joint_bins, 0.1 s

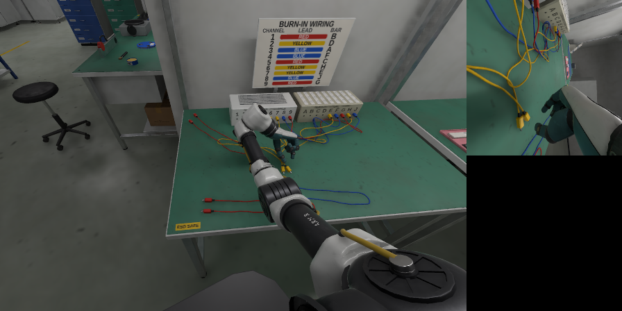R joints 45 13 51 -39 -113 52, 458 -462 884, -60 -5 -80, 7 -100 0, 13, tips 15 27 124, 15 67 125, 6 44 75, -10 40 66, -22 39 60. Torso joints 334. Base. Head -25 44. Camera 88 -39 1435, 62 -30 -73, -42 -91 2

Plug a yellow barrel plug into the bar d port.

126 129 129 129 127 130 34 128 128 128 128 128 128 128 128 128 128 128 128 128 128 128 128 128 128 128 128 128
